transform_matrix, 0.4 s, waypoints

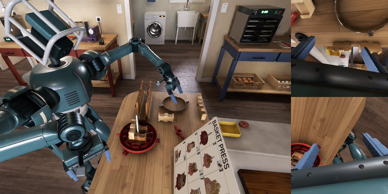R 385 -272 1003, 1 1 -100, -57 -82 -1, 106. L 563 346 918, 50 -4 -87, 8 100 0, 110. Base. Camera 665 -440 1504, -31 73 -61, 93 38 -2
right matrix: 0.824 -0.566 0.012 0.385 -0.567 -0.824 0.008 -0.272 0.005 -0.013 -1.000 1.003; gripper: 0.106
left matrix: -0.863 0.082 0.499 0.563 0.073 0.997 -0.037 0.346 -0.500 0.005 -0.866 0.918; gripper: 0.110
base: 0.000 0.000 0.000

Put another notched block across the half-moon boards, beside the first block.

right matrix: 0.824 -0.566 0.011 0.385 -0.566 -0.824 0.008 -0.272 0.005 -0.013 -1.000 1.003
left matrix: -0.768 -0.113 0.630 0.656 -0.085 0.994 0.075 0.455 -0.634 0.004 -0.773 0.892
